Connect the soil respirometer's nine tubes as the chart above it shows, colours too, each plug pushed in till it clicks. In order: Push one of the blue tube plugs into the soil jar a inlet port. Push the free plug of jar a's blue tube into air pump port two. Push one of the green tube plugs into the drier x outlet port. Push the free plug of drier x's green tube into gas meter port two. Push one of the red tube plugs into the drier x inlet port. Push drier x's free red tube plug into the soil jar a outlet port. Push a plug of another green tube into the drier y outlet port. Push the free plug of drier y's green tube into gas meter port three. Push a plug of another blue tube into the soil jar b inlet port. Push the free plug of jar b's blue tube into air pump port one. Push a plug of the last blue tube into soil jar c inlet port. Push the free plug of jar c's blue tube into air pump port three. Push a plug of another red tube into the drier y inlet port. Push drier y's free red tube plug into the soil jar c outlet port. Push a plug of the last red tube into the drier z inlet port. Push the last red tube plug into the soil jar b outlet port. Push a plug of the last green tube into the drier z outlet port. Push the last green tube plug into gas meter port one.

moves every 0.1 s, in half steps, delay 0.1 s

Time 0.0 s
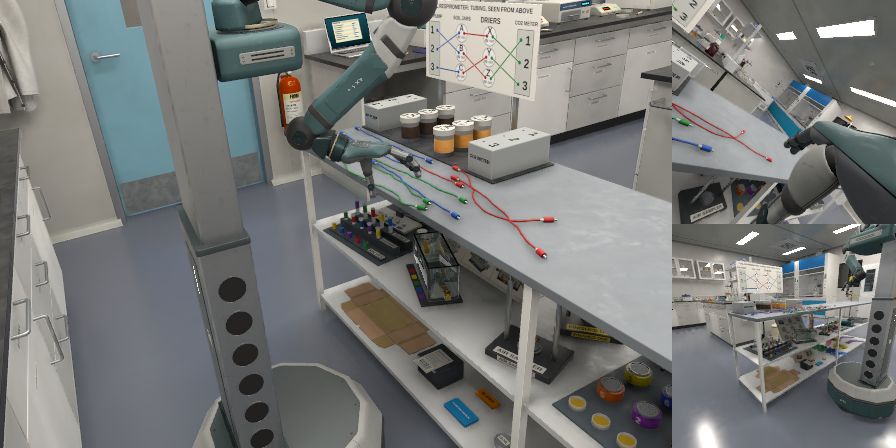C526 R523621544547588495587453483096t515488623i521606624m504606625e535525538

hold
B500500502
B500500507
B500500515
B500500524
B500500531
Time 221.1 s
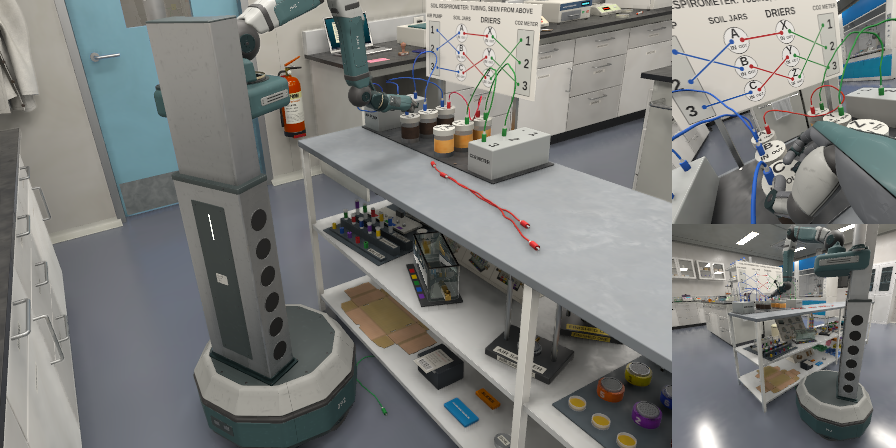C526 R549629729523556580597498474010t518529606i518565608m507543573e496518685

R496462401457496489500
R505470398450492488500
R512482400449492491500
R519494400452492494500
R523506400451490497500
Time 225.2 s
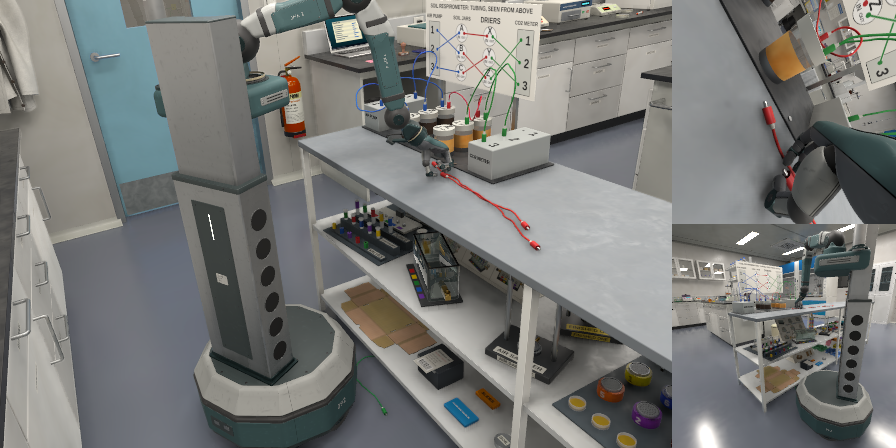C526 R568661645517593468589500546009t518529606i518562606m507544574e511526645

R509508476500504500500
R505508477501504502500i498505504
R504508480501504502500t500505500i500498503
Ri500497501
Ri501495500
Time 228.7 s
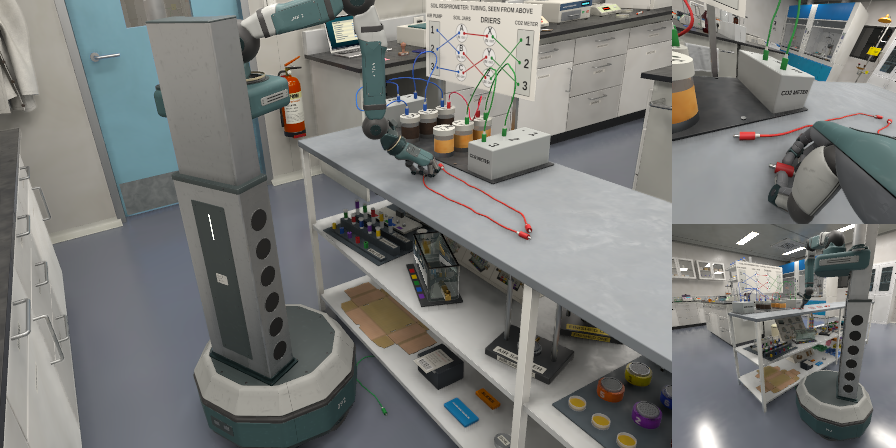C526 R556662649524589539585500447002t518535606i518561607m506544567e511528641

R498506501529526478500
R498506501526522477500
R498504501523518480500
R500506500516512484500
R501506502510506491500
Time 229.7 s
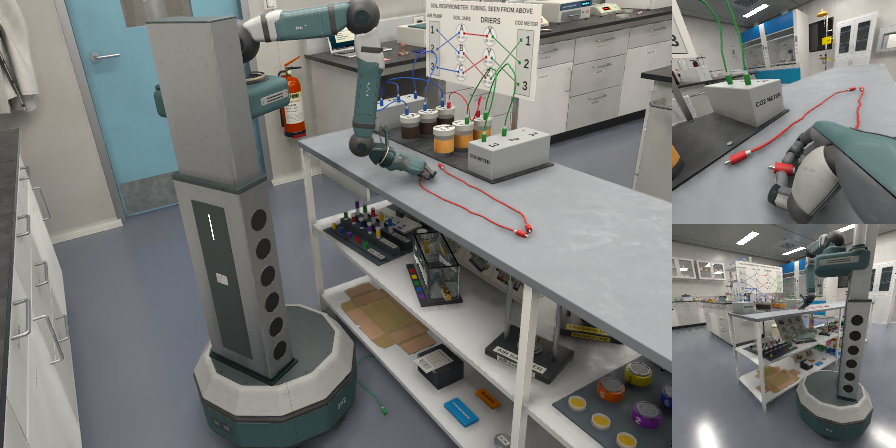C526 R557661649552568552570500429002t518535606i518561607m506544566e514540641

R501488502t501514493i502488494m500501500
R499476504497498499500t502515491i503486492m500501498
R487466519489488499500
R476460537479478498500m500500497
R466462551472470496500t501515492m500500498
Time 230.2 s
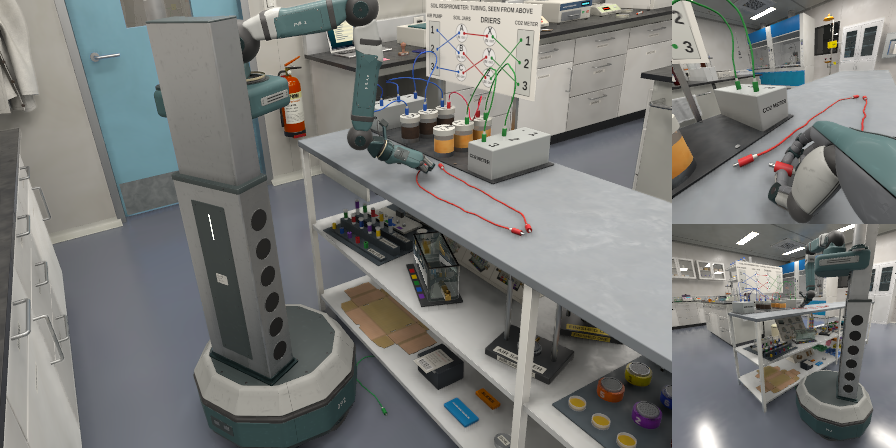C526 R555656652549571551574496433001t519537606i519560607m506545565e513535642

R459466561467464496500
R457468564465462494500
R457470564466462492500
R458472566466460492500
R458474568466460492500
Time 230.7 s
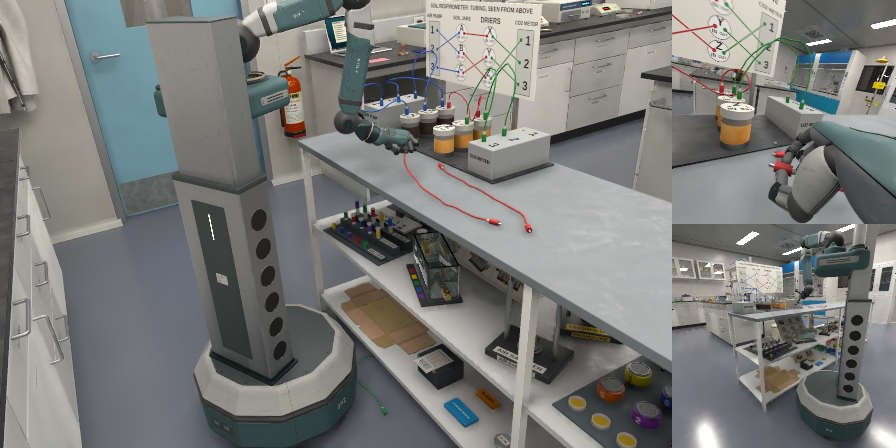C526 R543647667538583541591475466000t518537606i519560607m506545563e510525653

R462472566468460491500
R465472568469460489500
R470472570469460489500
R473470574469460487500
R477468579470460486500
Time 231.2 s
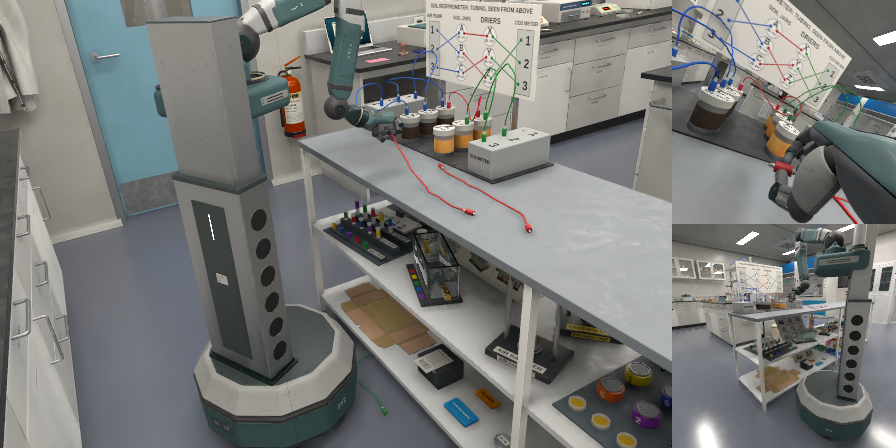C526 R534640684534590526592462512000t518537606i519560607m506545563e504517666

R484466583472460486500
R495464590472460484500
R505462597471460482500
R524460595471462480500
R544462585470466478500
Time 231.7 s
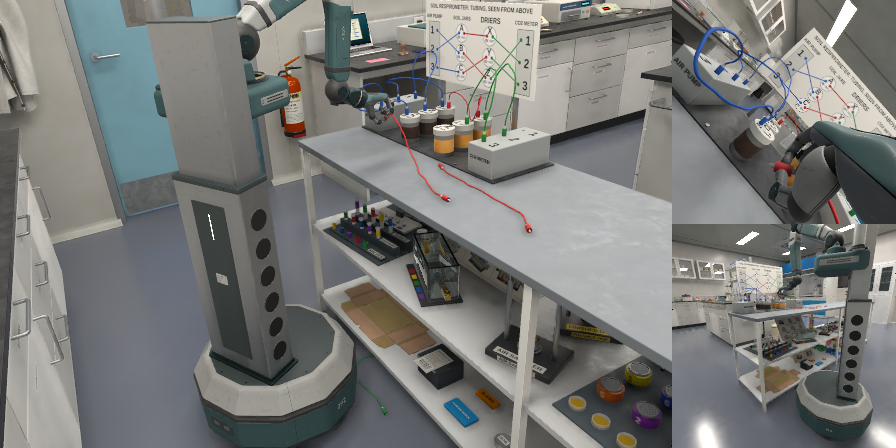C526 R533630707541590515572458555000t518537606i519560607m506545563e493507679

R568466562467472475500
R587472537464478474500
R597480515467484475500
R597486496470490478500
R594492485473494481500
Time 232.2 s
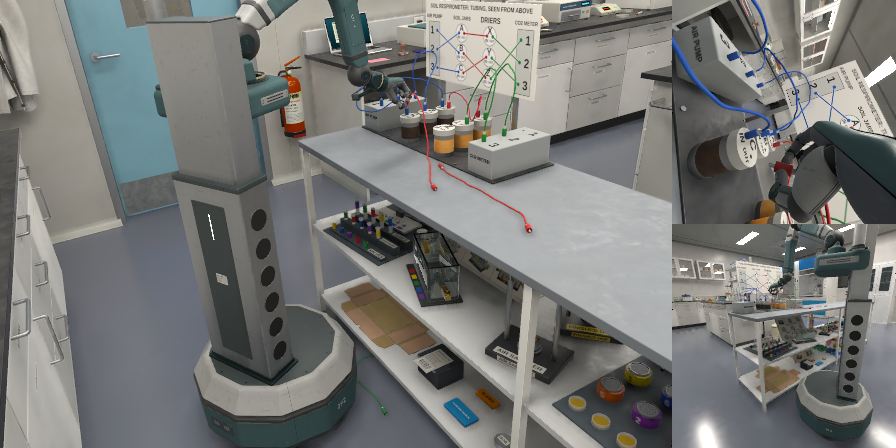C526 R555622718559581498549466580000t518537606i519560607m506545563e490503680

R588494481475494481500
R581496478476494483500
R575498478476496484500
R568500476479496486500
R563502474479496488500
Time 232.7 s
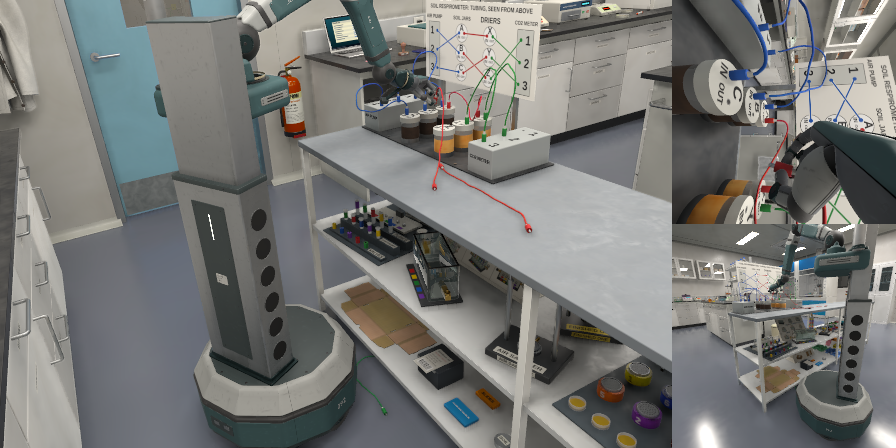C526 R578621712572568483540479589000t518537606i519560607m506545563e496508676

R557506474479496488500
R548510472480496490500
R540512473482498491500
R533516473485498492500
R526520477489498493500
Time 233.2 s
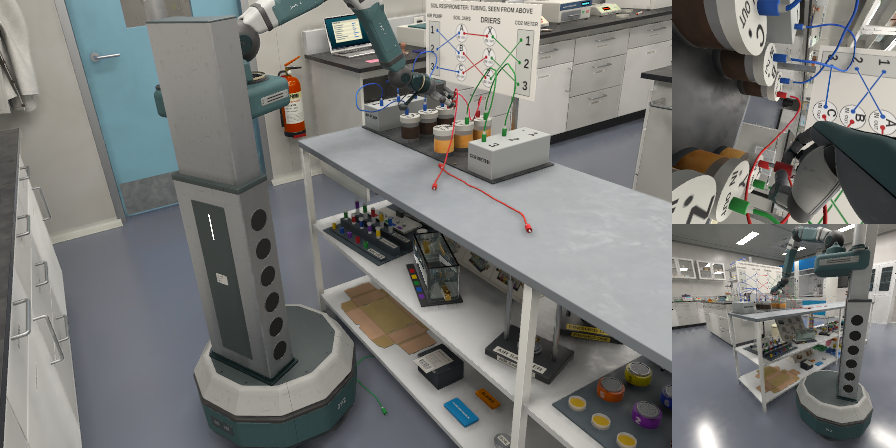C526 R591622706578557475536491593000t518537606i519560607m506545563e501515673

R519524486492500496500
R508526493
R501524497
R500518500499500498500
R500512500
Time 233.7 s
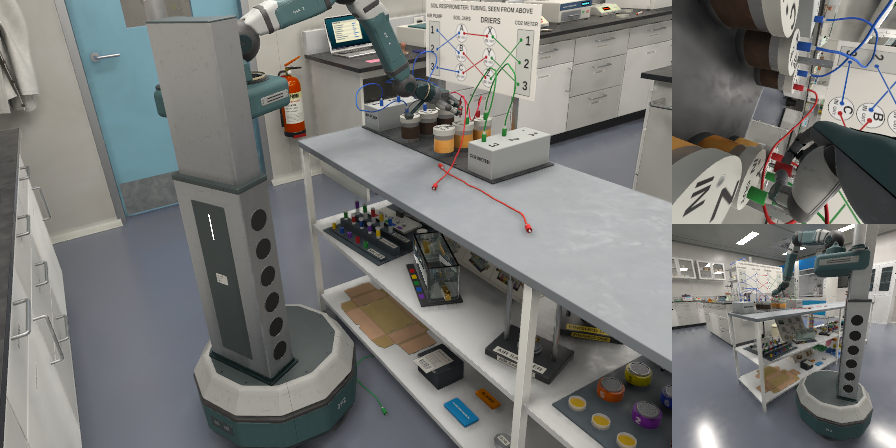C526 R596629702580553472536496593000t518537606i519560607m506545563e504522672

R500508500500500500500
hold
hold
R498498501
hold
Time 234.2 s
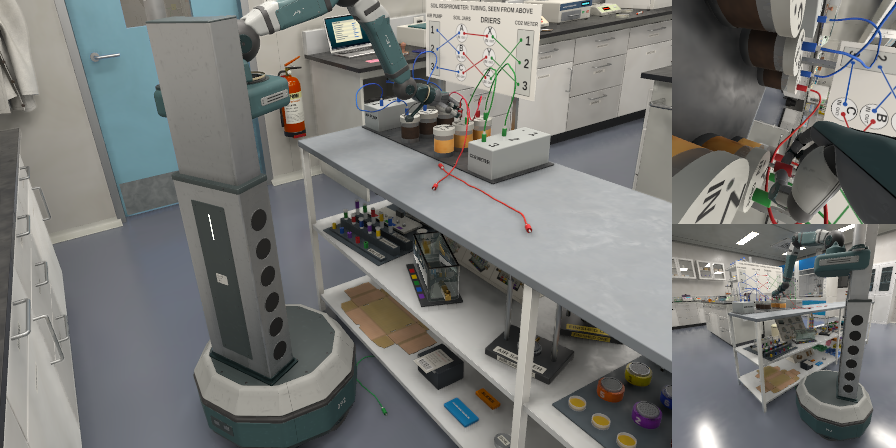C526 R596630702580553472535496593000t518537606i519560607m506545563e505524672

R500500500
R499504498503502503500
R497506497506504506500t502515491
R497508497
R497508499503502501500
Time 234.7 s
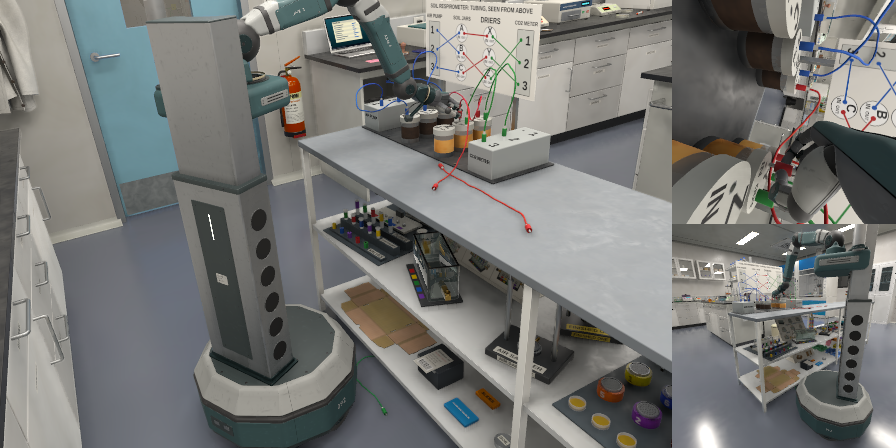C526 R595631702578556472537494593000t519537606i519560607m506545563e505524672

R499510498
R500510500
R500512500
R500514500
R500514500
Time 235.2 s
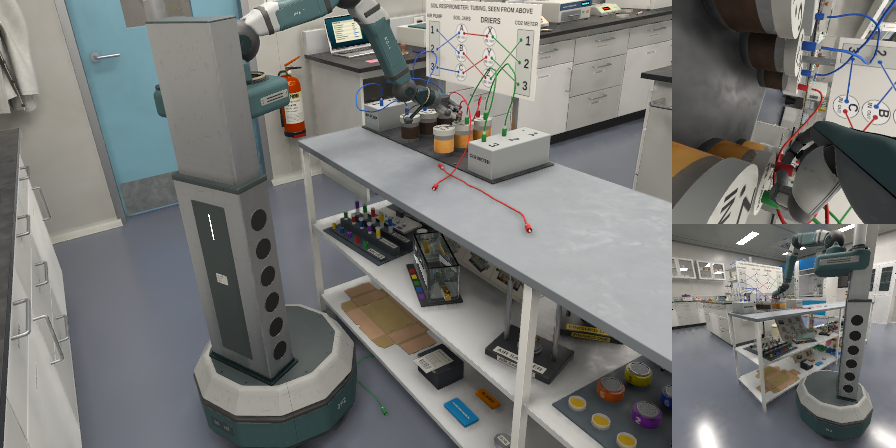C526 R595633701578556472538493592000t518537606i519560607m506545563e505525672

R497514499500500500500
R497516499
R497520499500500500500
R497522497
R497526497501502502500
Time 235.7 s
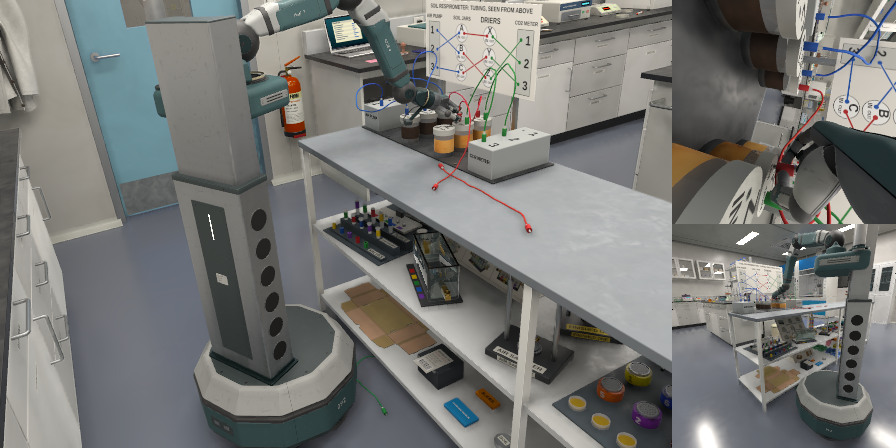C526 R595633701579555473538492592000t516537606i519560607m506545563e505526672

R496528495503502501500
R498528494
R496528495
R496530495
R496530495499500503500
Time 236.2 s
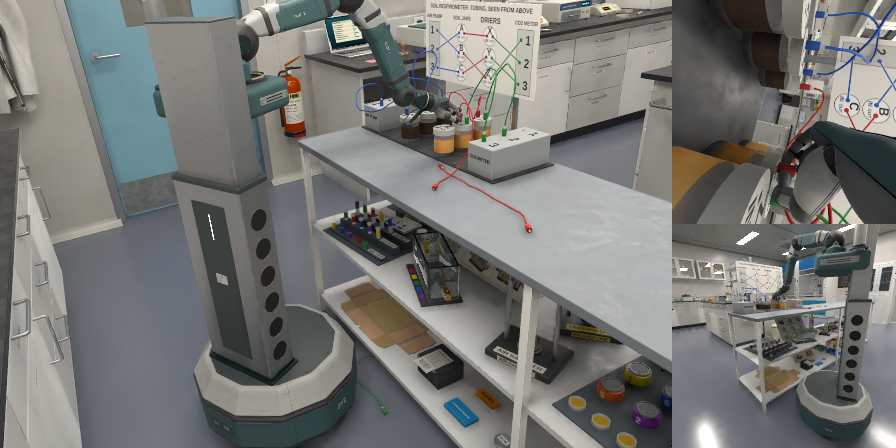C526 R595635701579555473539489592000t515538605i519560607m506545563e506528672

Rt505513492
hold
hold
R497518499495498504500
R498510501493498504500
R498504501492498502500
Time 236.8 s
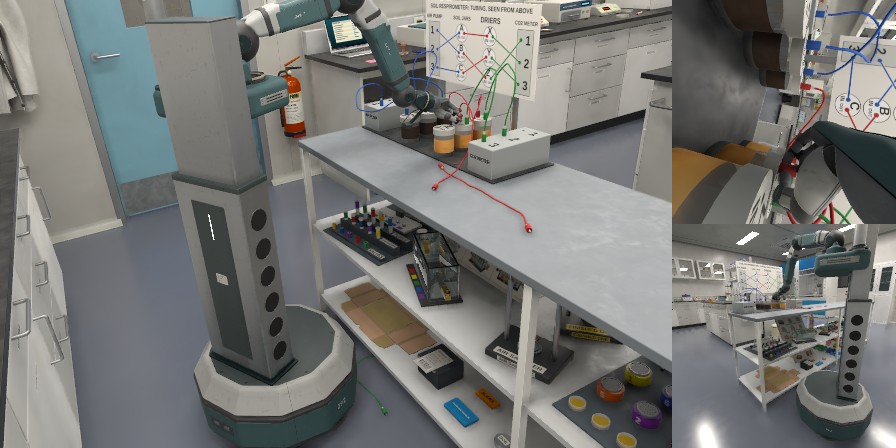C526 R595636701578556473539490592000t514538605i519560607m506545563e506528672

R499502503494498502500t503510495i501489495
Rt500504498i500496498
Rt499500499i500502500
Rt499498499i500504500
Rt500497500i500504500
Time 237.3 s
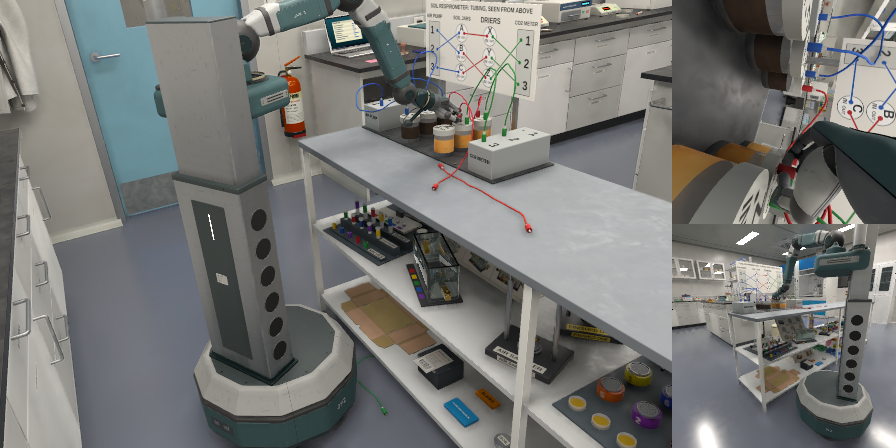C526 R595635702578556472538493592002t514536605i518560607m506545563e506527673

hold
hold
hold
R497498499
R489490504500498500500
R473480508t501499500m500499503
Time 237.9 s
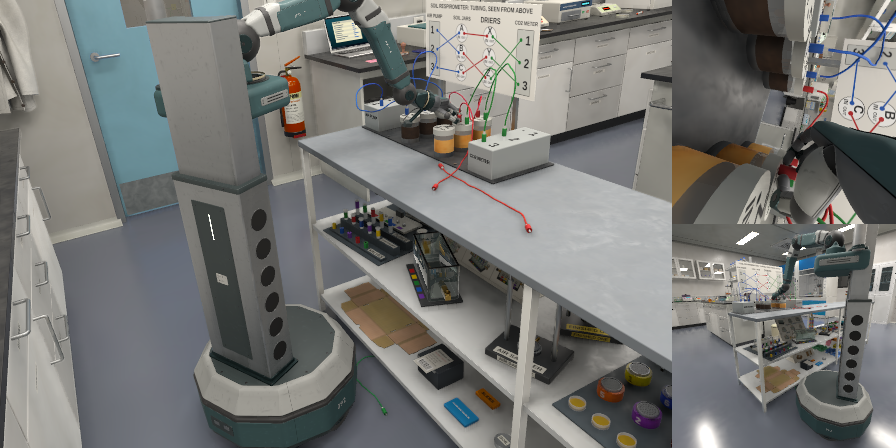C526 R595636702578556472537494592006t514533605i518564607m506545563e506527673

R456470506500496500500t502498501i500500501m500500506
R442464495503498503500t502497501i499501501m500499507
R434462464512510511500t502498501m500500506
R435464434523522520500m500500505
R446474416529530524500t501499500
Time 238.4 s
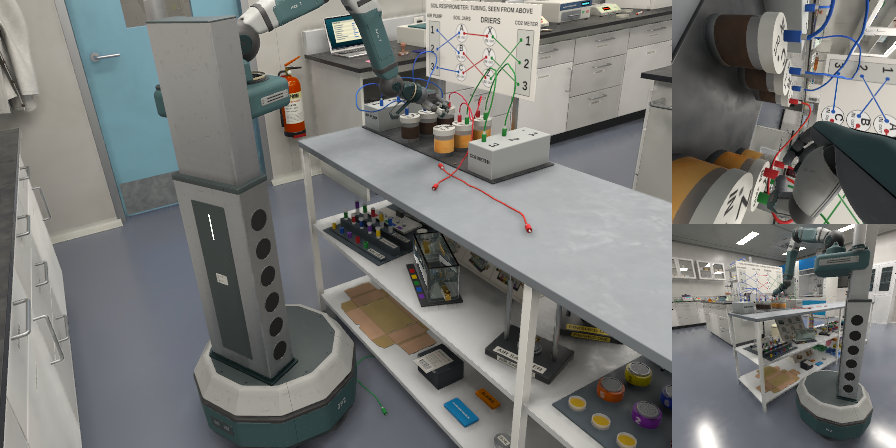C526 R582628700576560474538491592009t516530606i518564607m506543571e501514672

R459486410529534526500
R469496407529536524500m500500501
R477502407528538523500
R481508405528540521500
R485512406527540519500
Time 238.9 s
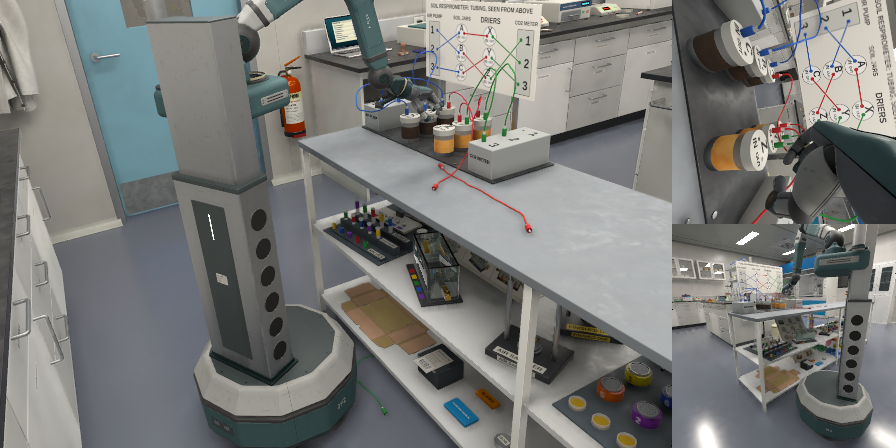C526 R570625677551582473568481571010t517529606i518565608m506544574e497502660

R486514408527542519500
R488514407528542516500
R488516407528542514500
R488516407525542513500
R486516410525542513500
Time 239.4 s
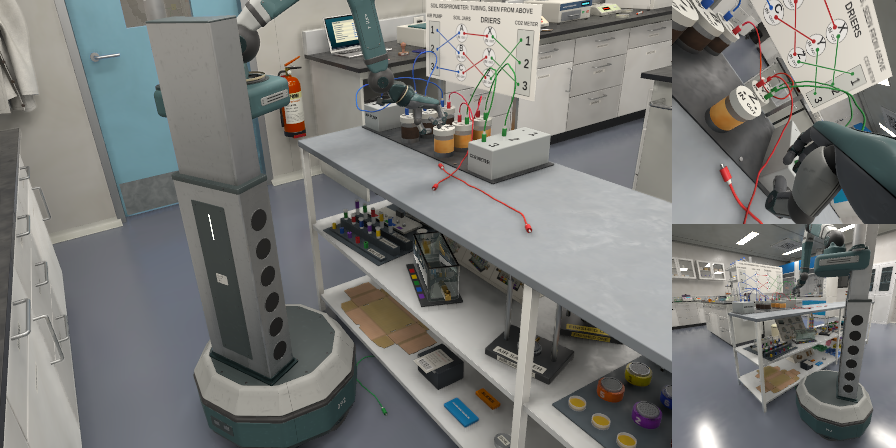C526 R565629653528594482592479534010t517529606i518565608m506544574e498500647

R487518412526544511500
R487520414526544511500
R486524416526544511500
R485530421526544509500
R485536427523542507500
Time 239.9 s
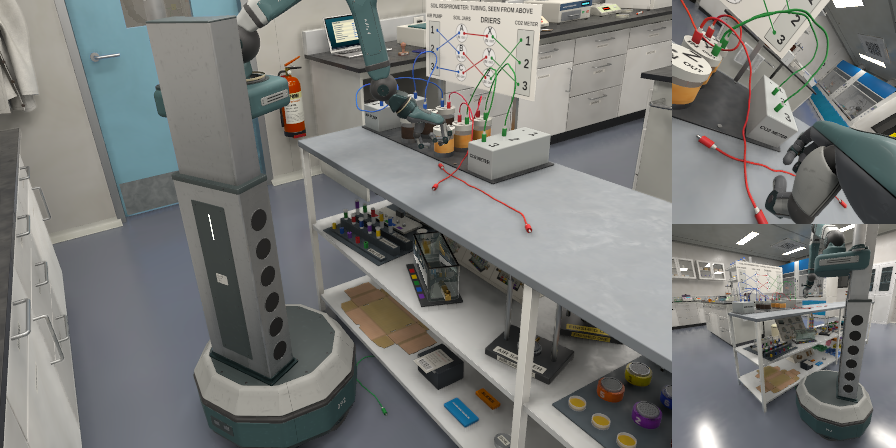C526 R561635631513599498599487489010t517529606i518565608m506544574e499502634

R488544443521536506500
R489550459518530505500
R493552473514522504500
R495548485509516503500
R499538496507508502500
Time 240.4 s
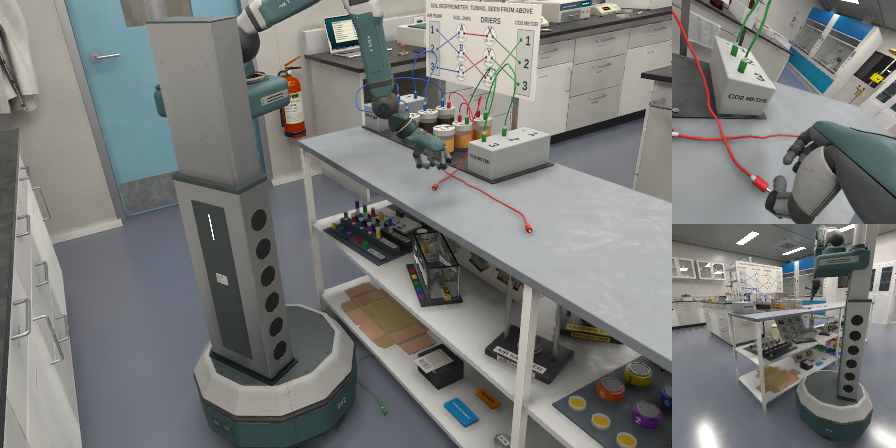C526 R558647619509599514590498458010t517529606i518565608m506544574e503511625

R503530503
R504524507
R502518506
hold
hold
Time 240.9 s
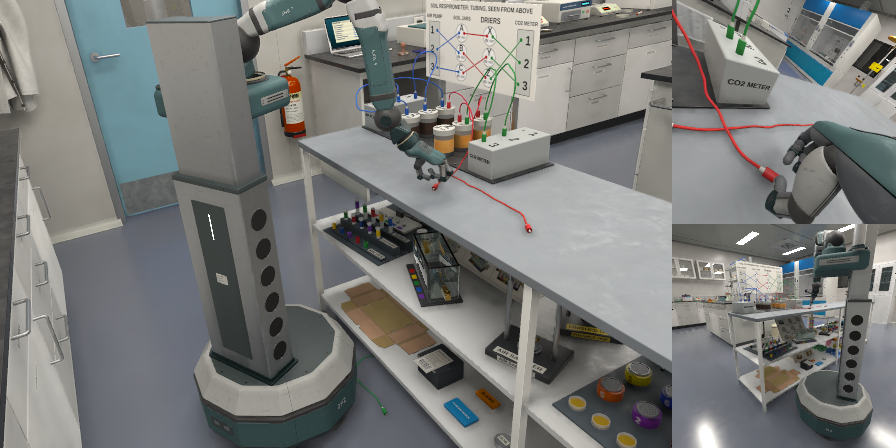C526 R558655619509598517589500454010t517529606i518565608m506544574e506518625

R500500500
hold
R501502502
R502506508500498500500
R506512513500496500500
R507518515
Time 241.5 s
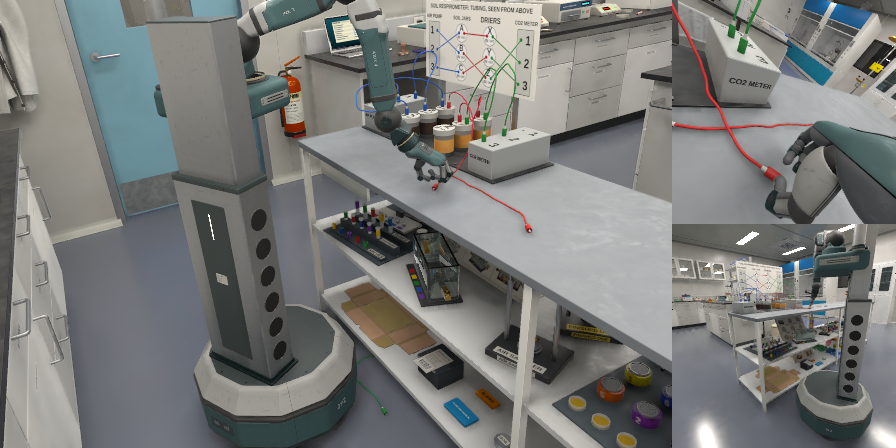C526 R558656620509598517589500455010t517529606i518565608m506544574e507519625

R506522511500498500500
R502520506
R501516502
R500514500
R500510500t501505500i501495500
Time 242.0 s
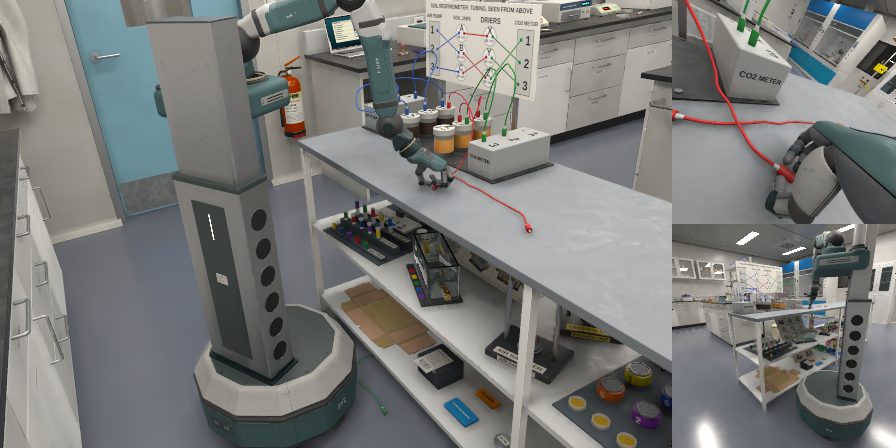C526 R560661622508598517590500457010t517529606i518565608m506544574e509524626

R500506500
Ri500495500
Ri500496500
Ri499500500
Rt500498500i500499500
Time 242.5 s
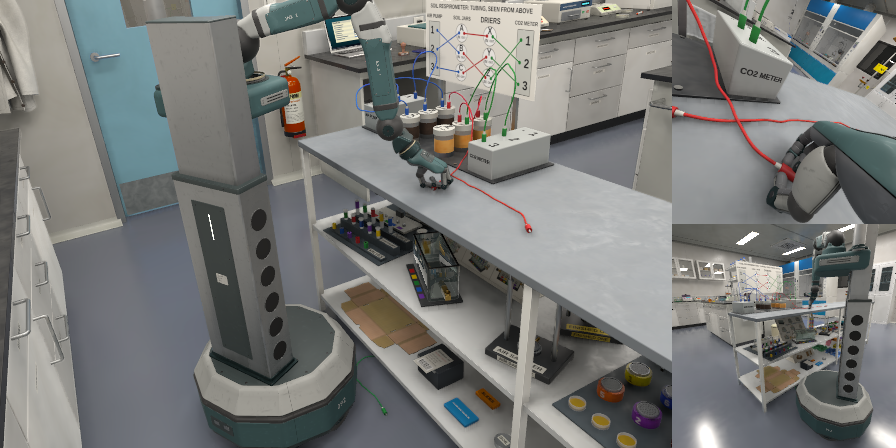C526 R560662622508598517590500457003t518533606i518560608m506544574e509525626

R500504500498498501500t500499499i501498499m500500497
R500502500492490502500t500500499i501497499
R501502502487480506500m500500497
R501502502480472509500t500502500m500500497
R501502502475464508500
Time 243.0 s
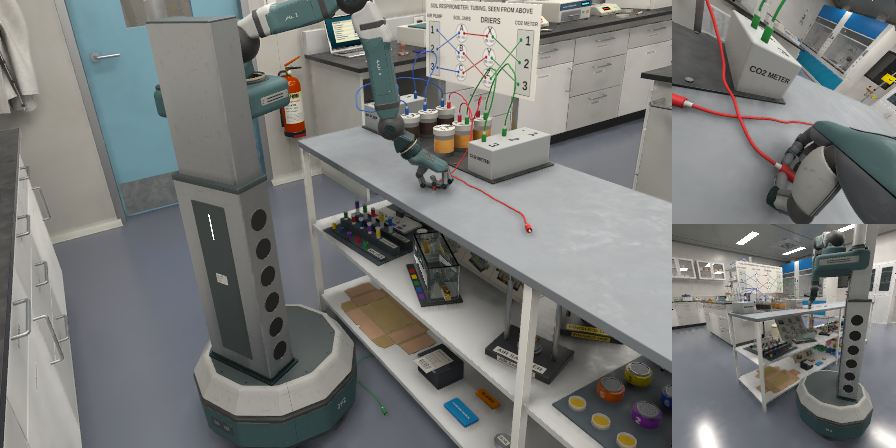C526 R560662622504599511594500466003t518533605i519558607m506544571e509525626

R501502502473460507500
R501502502472460505500m500500498
R501502502471460503500
R501502502471460501500
R500502500468460500500
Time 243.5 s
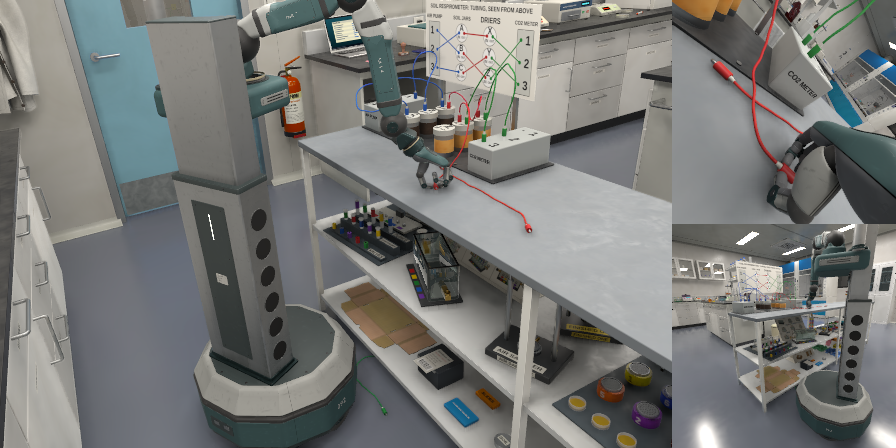C526 R560662621501599485600499502002t518534606i519558607m506544567e509524628

R498504501468460498500
R499504503469462495500
R499504503468464491500
R498504501467464487500
R498504501466466486500
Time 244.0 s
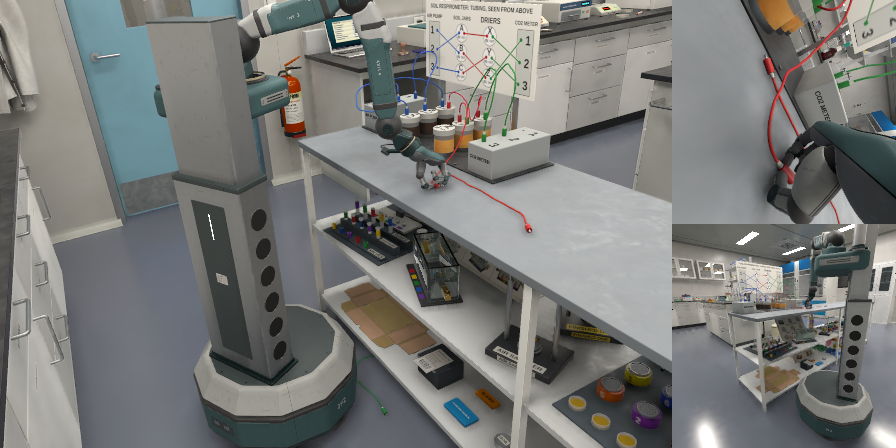C526 R561661621517590460593499536002t518534605i519559607m506544567e510525630

R498504501465470484500
R497504499467472483500
R497504499472480484500
R497502499479486488500
R497502499487492493500
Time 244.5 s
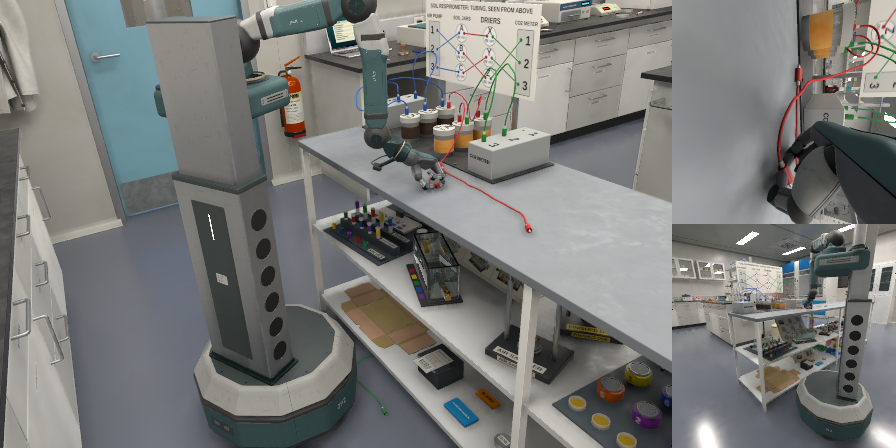C526 R561660620540572443582499558002t518534605i519559607m506544567e512531632

hold
hold
hold
R500500500t500504499i501494498
R500496500t500509496i501489495
R499486498t501512494i502487493m500501498
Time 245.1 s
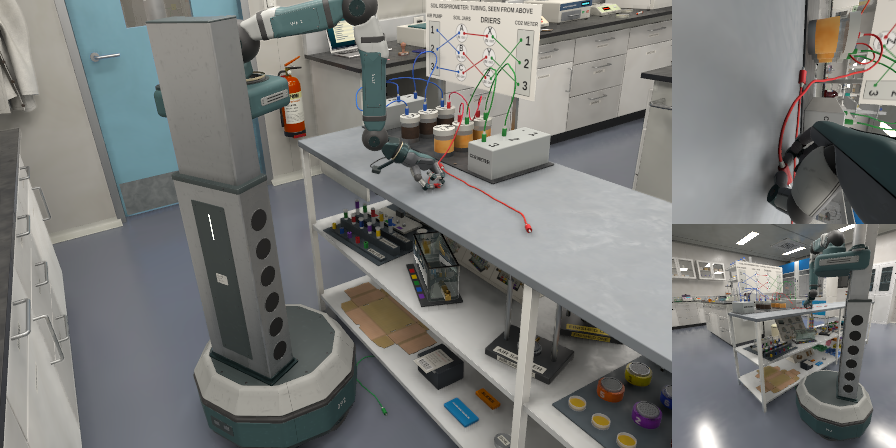C526 R561660620543569442580500560002t518534605i519558607m506544567e512533632

R499474498t501508496i502492496m500500497
R499458503506504498500t500505498i501495498m500500497
R499442504513508496500m500501498
R498422507523514493500m500501498
R495406510531520490500i501494497
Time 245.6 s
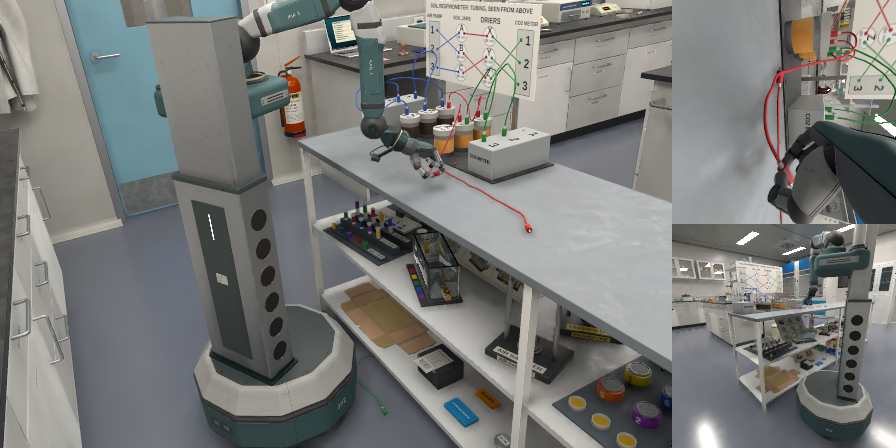C526 R561649621542572445583495556002t518534606i519558608m506545564e510524632

R494400521538522488500t500506497i501493496
R496404533543522489500t501508496i502492495
R497414556544518488500t501509495i502490494
R497426576546512487500t501511494i502489493
R498442593547508489500t502512494i502488493
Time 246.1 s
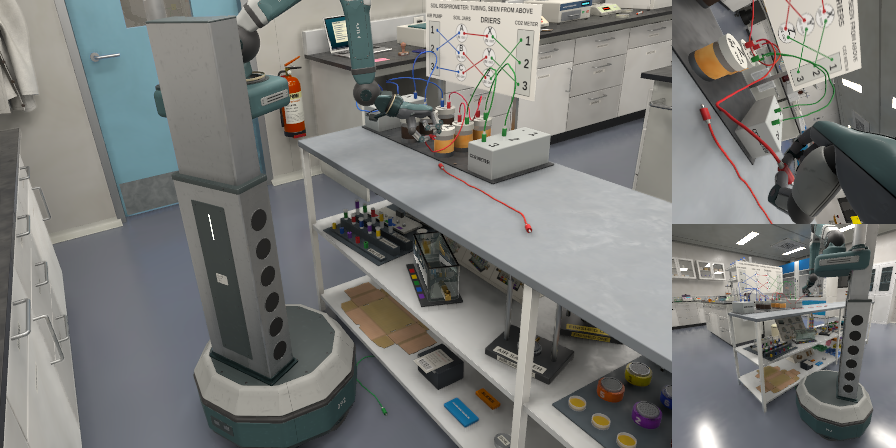C526 R560625632542585468589468532002t518535605i519557607m506545563e499502636

R499452603548506491500t502514493i503487492
R499460609546502494500
R500464613545500496500t502515492i503485491
R500468613546500498500
R498468614546498500500
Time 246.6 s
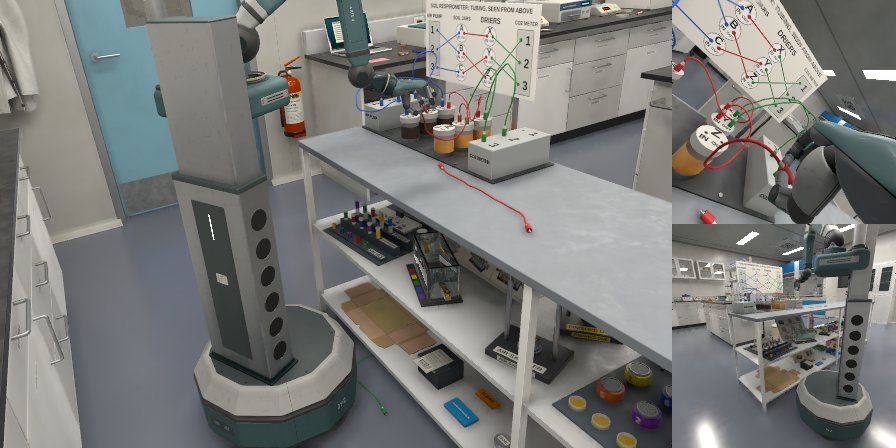C526 R559612661546589504588454512001t518535605i519557607m506545563e492493648

R498468614546498500500
R500468611545498503500
R500472605544498505500
R498474601542498506500
R497482595540498508500
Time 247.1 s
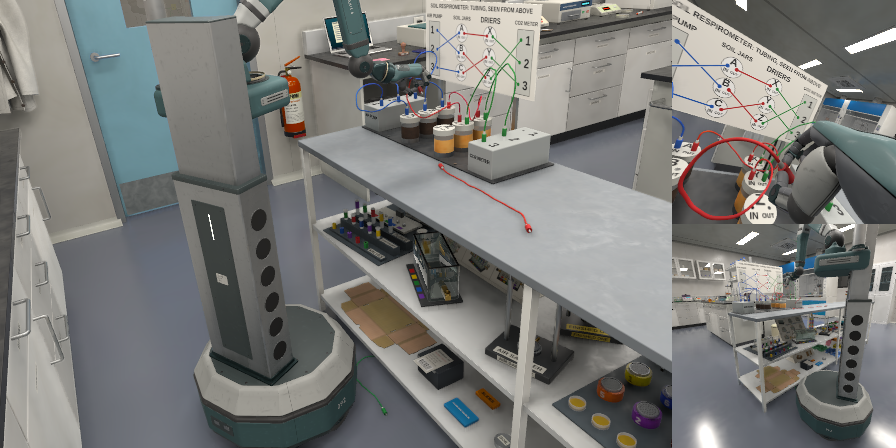C526 R559604692543580541589455493001t518535605i519557607m506545563e488491660

R498488593540498508500
R498500587543500510500
R499512582543502511500
R498528572542502512500
R498540561540502513500t502513494i502486492
